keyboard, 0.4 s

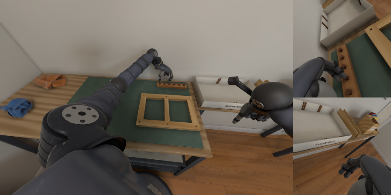R 410 391 244, 0 100 0, 90 0 43, 57, tips 15 10 124, 24 82 125, 7 83 125, -10 41 66, -22 39 59. L 138 491 634, -1 100 -1, -100 -1 -9, 47, tips 15 -15 124, 24 -78 125, 6 -78 125, -10 -40 66, -21 -39 60. Base. Camera 561, 0 73 68, 100 0 0

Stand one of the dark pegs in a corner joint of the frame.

R> x1 L> d4 f2 w4
